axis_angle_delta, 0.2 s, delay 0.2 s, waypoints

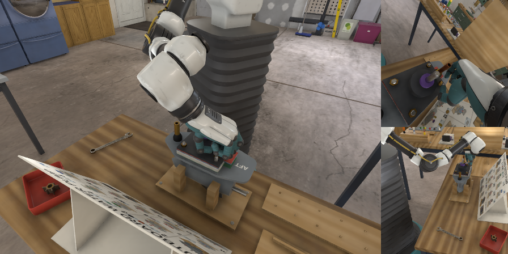R 498 -406 211, 3 4 -100, 54 84 5, 11, tips 17 29 107, 17 66 108, 6 43 74, -10 40 66, -22 39 59. Base. Camera 781 -631 562, -70 38 -61, 47 88 1

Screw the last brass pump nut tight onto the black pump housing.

position: -0.2 0.1 -1.3; rotation: 0.13 -0.06 -0.99 6.3; gripper: 1.1; thumb: 0.0 0.0 0.0; index: 0.0 0.0 0.0; middle: 0.0 0.0 0.0; ring: 0.0 0.0 0.0; little: 0.0 0.0 0.0
base: 0.0 0.0 0.0
